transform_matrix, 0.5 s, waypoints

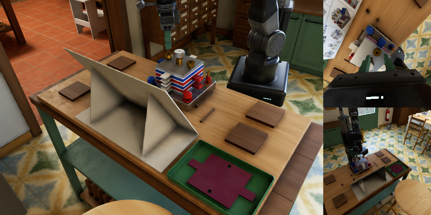R 378 -328 216, 0 0 -100, -91 -43 0, 39. Base. Camera 1228 34 645, -71 -34 -62, -39 92 -6
matrix: 0.425 -0.905 -0.001 0.378 -0.905 -0.425 0.001 -0.328 -0.001 0.001 -1.000 0.216; gripper: 0.039
base: 0.000 0.000 0.000

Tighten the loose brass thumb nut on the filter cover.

matrix: 1.000 0.011 -0.002 0.379 0.011 -1.000 0.002 -0.329 -0.002 -0.002 -1.000 0.217
